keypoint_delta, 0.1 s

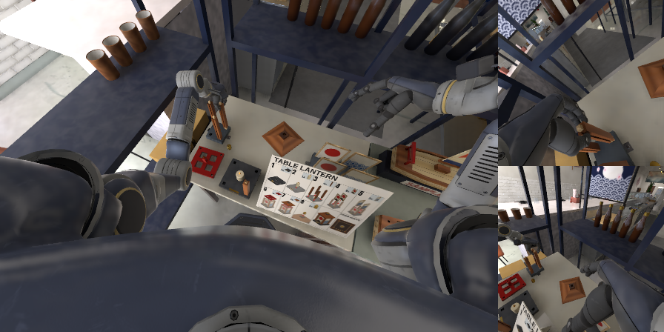R 293 346 294, -50 87 -2, -4 0 100, 96, tips 15 -12 123, 24 105 124, 6 106 125, -10 40 67, -22 39 60. L -130 596 556, 0 100 0, -40 0 -92, 16, tips 16 -29 124, 24 -60 125, 6 -60 125, -10 -40 61, -21 -39 56. Base. Head 8 67. Camera 806, 0 92 39, 100 0 0

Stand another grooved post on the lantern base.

R500500500t500500500m499500500r500500500l500500500 L508473486505499514493499487t501493499i499502500m500504499r500500498l500500499 B500500500
